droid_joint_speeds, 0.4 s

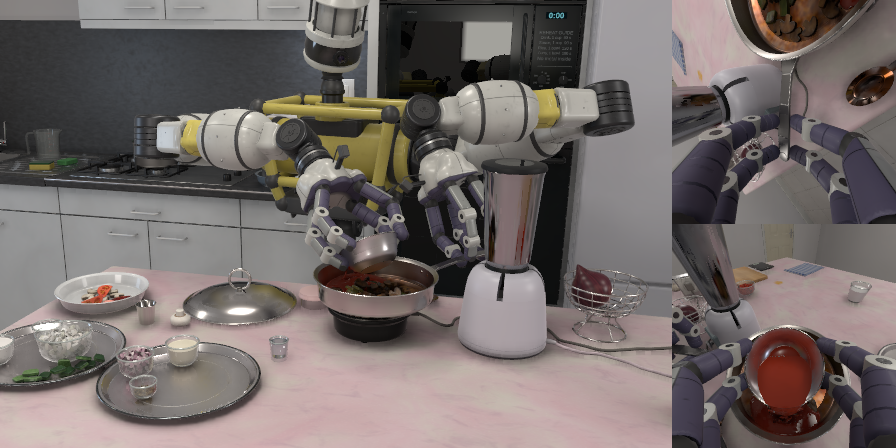R joints 100 0 -88 83 -116 43 -47, 771 387 174, 48 71 -52, 83 -56 0, 103, tips 30 -63 234, 29 66 235, -29 61 234, -29 -59 234. L joints 137 61 -121 128 -101 102 -77, 606 570 138, 34 50 -79, -57 -56 -60, 14, tips 29 20 234, 29 -20 234, -29 -19 234, -29 21 234. Torso joints 537. Camera 2072 859 600, -89 -37 -27, -39 92 1

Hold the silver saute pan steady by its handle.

[-0.01, 0.01, 0.00, 0.03, -0.09, -0.02, 0.06, 0.56, 0.000, 0.000, 0.000, 0.000, 0.000, 0.000, 0.000, 0.000, 0.000, 0.000, 0.000, 0.000, 0.00, 0.00, 0.00, 0.00, 0.00, 0.00, 0.00, 1.00, 0.000, 0.000, 0.000, 0.000, 0.000, 0.000, 0.000, 0.000, 0.000, 0.000, 0.000, 0.000, 0.000]
